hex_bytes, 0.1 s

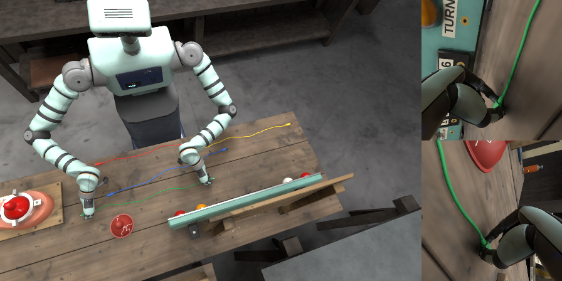R -462 1118 143, -46 87 -18, 30 -4 -95, 2, tips 11 28 103, 14 48 103, 5 37 60. L 78 1117 308, 49 86 12, -29 3 96, 2, tips 12 -28 103, 14 -49 104, 5 -37 59. Base. Camera 1128, 7 91 42, 100 -8 0

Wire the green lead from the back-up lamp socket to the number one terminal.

800800800800800800CCB80C7F180F7FB819806800800800800800800800800800CD58098198047FA7E57FD800800800800800800
